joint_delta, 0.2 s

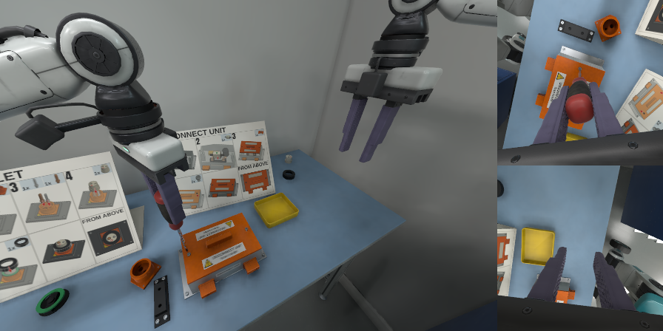R joints 139 47 -118 88 121 -102 108, 450 -299 1158, 0 -1 -100, -95 -30 1, 42. L joints 106 32 -80 105 109 -104 -147, 396 107 1083, 1 -1 -100, 70 71 0, 29. Torso joints 357. Base. Camera 158 -12 1344, 82 -12 -57, -14 -99 0

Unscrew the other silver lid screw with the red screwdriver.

L493502498505494505502471 B500500500
